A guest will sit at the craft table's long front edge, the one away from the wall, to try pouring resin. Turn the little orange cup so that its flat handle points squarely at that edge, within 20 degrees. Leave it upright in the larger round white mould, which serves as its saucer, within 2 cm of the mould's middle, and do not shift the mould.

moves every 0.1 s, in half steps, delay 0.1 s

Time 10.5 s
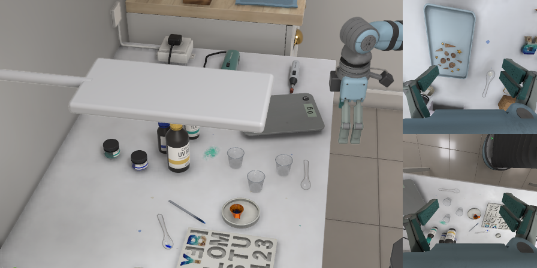C539 R573720535500600500495500400120e628678552 L494771380500600500495500400120e554718377

hold
R496500502500502502500
R483500511500508506500
R463502528499520516500
R440506547499536524500e482568507
R419512566494552532500e466580502
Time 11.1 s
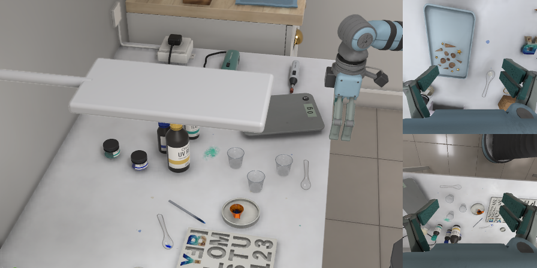C539 R565721541490599499480497402120e626685553 L494771380500600500495500400120e554718377

R406520579492564532500e458590496
R400534581488574529500e437600487
R398550573485582523500e421596472
R397572557481586515500e406592457
R400588527480584503500
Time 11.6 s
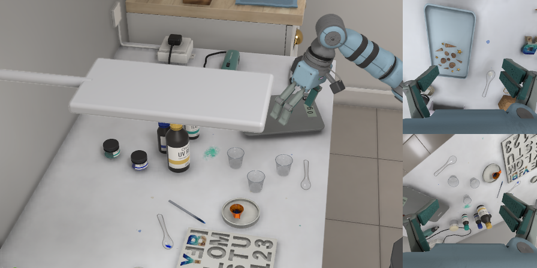C539 R540732560469595499426475438120e607710547 L494771380500600500495500400120e554718377

R408594491480576491500
R414594456483566481500
R426580428489552475500
R438562411495540474500
R453544405501530474500
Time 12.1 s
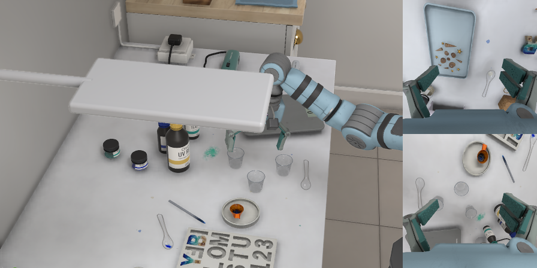C539 R520755548487599496401486490120e578719525 L494771380500600500495500400120e554718377

R464528414505520478500
R475514433505512484500
R486506459505506490500
R495502482
R500500496500500500500
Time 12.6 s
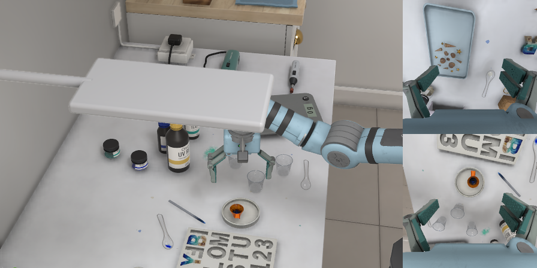C539 R514759533500600500400500501120e568717512 L494771380500600500495500400120e554718377

hold
hold
R496512492500500500465
R493526486500500500460
R489540477500500500460
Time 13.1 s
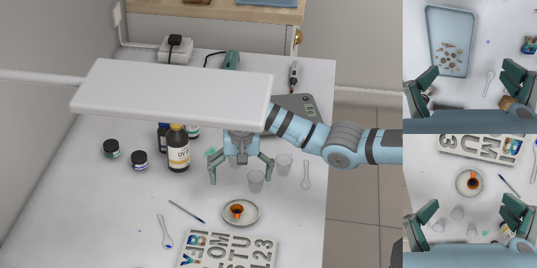C539 R513762532500600500400500501114e568718511 L494771380500600500495500400120e554718377

R487546475500500500460
R491540482500500500460
R495530488500500502479
hold
R500506498
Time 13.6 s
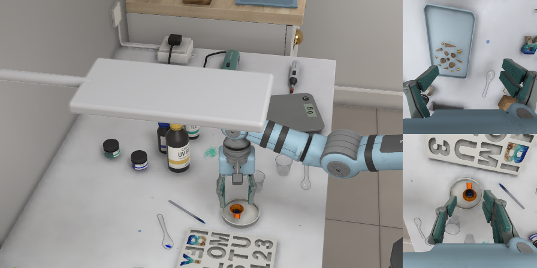C539 R511771528500600500400500501056e567720508 L494771380500600500495500400120e554718377

R500500500
hold
R500500500
R500508502
R502516502500502500500
R502522502
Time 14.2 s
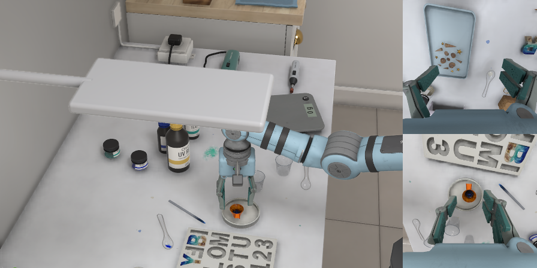C539 R511773528500600500400500501056e568721508 L494771380500600500495500400120e554718377

R502524500500502500500
R502522500
R500520500500500500490
R500514500
R500506500
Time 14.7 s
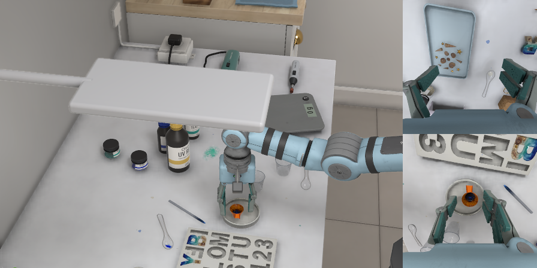C539 R511779528500600500400500503047e567721508 L494771380500600500495500400120e554718377

hold
R500500500
hold
R500500500500500500486
hold
hold
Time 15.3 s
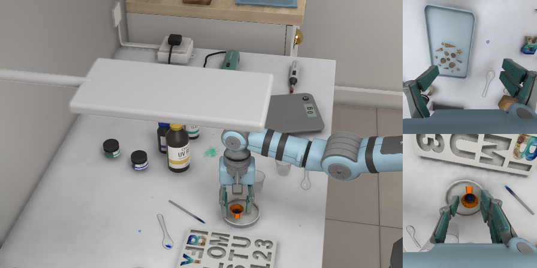C539 R511779528500600500400500503042e567721508 L494771380500600500495500400120e554718377

hold
R500496500
R500492500
R500486500
R502484498
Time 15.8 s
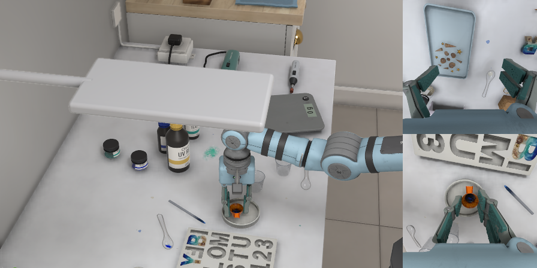C539 R511778528500600500400500503034e567721508 L494771380500600500495500400120e554718377

R500488498
hold
R500498500
hold
hold
R502500502500488500500
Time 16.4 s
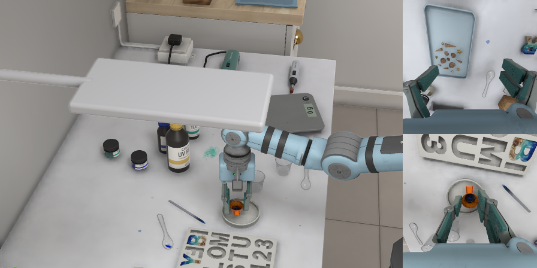C539 R511776528500600500400500503034e568721508 L494771380500600500495500400120e554718377

R504500504500472500500
R504500502500452500500
R504498502500436500500
R504498502500422500500
R504500502500416500500
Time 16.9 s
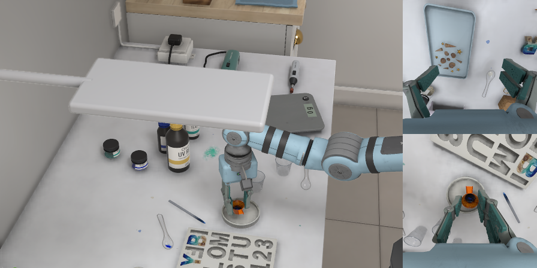C539 R512776529500600500407500464034e568722508 L494771380500600500495500400120e554718377

R504500502500414500500
R504500502500416500500
R504500502500420500500
R504500502500426500500
R504502502500444500500
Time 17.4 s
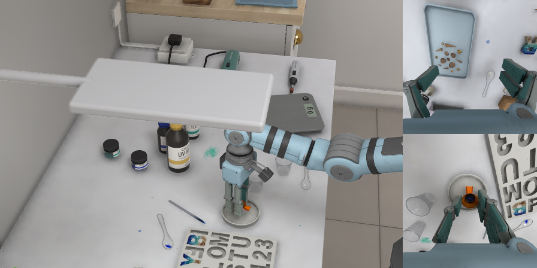C539 R513776529500600500458500409034e569723509 L494771380500600500495500400120e554718377

R504504504500460500500
R504506504500480500500
R504508502
R502510500
R502510500
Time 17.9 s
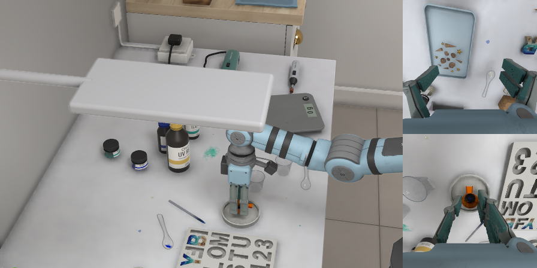C539 R514778530500600500482500402034e570724509 L494771380500600500495500400120e554718377

R500506500
R500504500500500500500
hold
hold
hold
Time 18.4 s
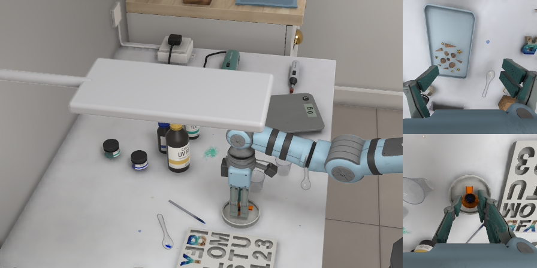C539 R514779530500600500481500402034e570724509 L494771380500600500495500400120e554718377

R500500498500500500522
hold
hold
hold
hold
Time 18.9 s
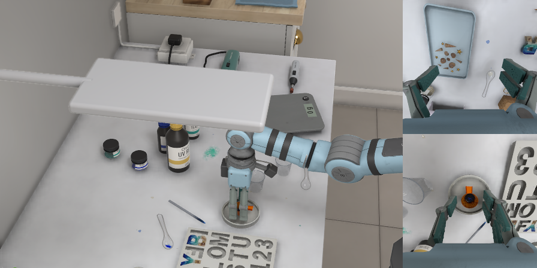C539 R514779530500600500481500402056e570724509 L494771380500600500495500400120e554718377

hold
R500494500
R502484500
R500468500
R500452500
R500440500500500500540
R502438500500500500540
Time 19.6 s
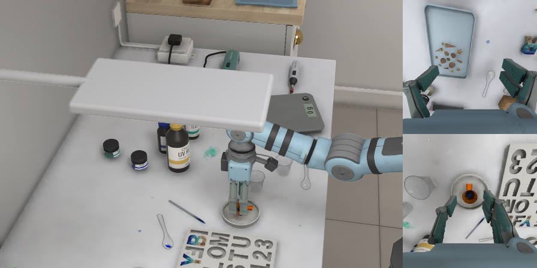C539 R514771530500600500482500402056e570723510 L494771380500600500495500400120e554718377

R502446500498500498540
R500460500498500498540
R500476500500500498529
hold
R500498500500500500500
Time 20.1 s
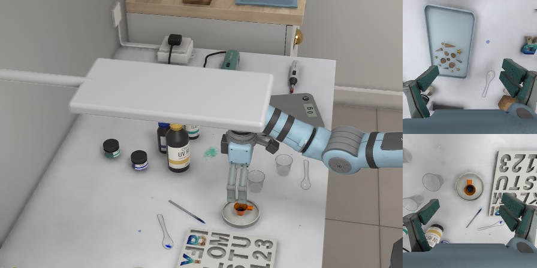C539 R514760530500600500482500402120e568719511 L494771380500600500495500400120e554718377

hold
hold
hold
hold
hold
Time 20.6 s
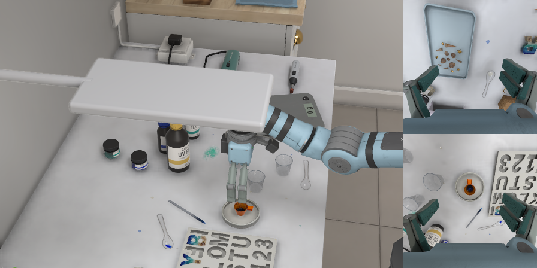C539 R514760530500600500482500402120e568719511 L494771380500600500495500400120e554718377

hold
hold
hold
hold
hold
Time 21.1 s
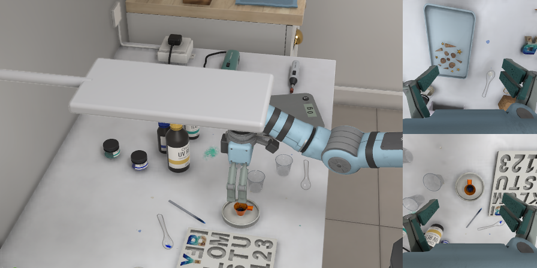C539 R514760530500600500482500402120e568719511 L494771380500600500495500400120e554718377

done
